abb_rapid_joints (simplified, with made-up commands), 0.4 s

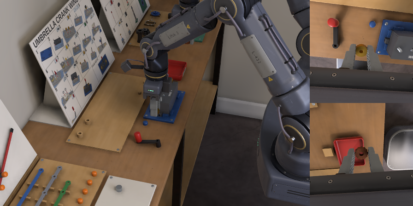R joints 18 32 5 89 -27 56 -91, 494 -353 110, 0 0 -100, -100 -3 0, 26. L joints -35 52 -20 89 -4 49 27, 493 34 78, 0 0 -100, 6 -100 0, 21. Torso joints 464. Base. Camera 147 1218 1010, 23 -77 -59, -96 -29 1
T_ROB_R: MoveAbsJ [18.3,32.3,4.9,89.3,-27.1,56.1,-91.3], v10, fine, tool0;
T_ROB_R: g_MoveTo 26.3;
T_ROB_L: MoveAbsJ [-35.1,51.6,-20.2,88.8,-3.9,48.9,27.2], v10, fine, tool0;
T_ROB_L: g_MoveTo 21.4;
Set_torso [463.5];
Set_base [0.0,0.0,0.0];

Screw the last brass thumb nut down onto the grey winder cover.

T_ROB_R: g_MoveTo 16.7;
T_ROB_L: MoveAbsJ [-42.5,51.4,-28.0,86.0,3.9,54.3,55.2], v100, fine, tool0;
T_ROB_L: g_MoveTo 15.7;
Set_base [0.1,-0.1,0.0];
